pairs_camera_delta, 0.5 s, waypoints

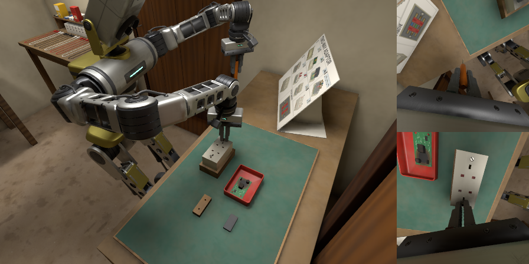R 93 19 802, 5 73 68, -98 -9 17, 6. L 148 -246 886, 5 73 69, -97 20 -14, 15. Base. Camera 668, -5 -73 -68

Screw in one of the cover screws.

R: position x=+0 y=+0 z=+0 rotation rx=+0.1 ry=+1.7 rz=+1.6 grip=+15 | L: position x=+0 y=+0 z=+0 grip=-15 | base forward=+0 left=+0 turn_left=+0.0
